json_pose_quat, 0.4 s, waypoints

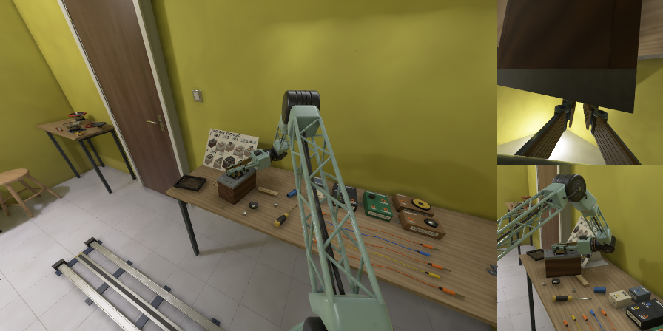R 849 -52 169, -2 99 -16, -100 -1 2, 19. Base. Head -24 32. Camera 62 174 722, 77 -34 -54, -40 -92 0
{"arm": {"position": [0.849, -0.052, 0.169], "rotation": [0.451, -0.538, 0.539, 0.466], "gripper": 0.019}, "base": [0.000, 0.000, 0.000], "head": [-0.412, 0.567]}

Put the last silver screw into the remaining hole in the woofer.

{"arm": {"position": [0.842, -0.041, 0.191], "rotation": [0.438, -0.576, 0.535, 0.436], "gripper": 0.023}}
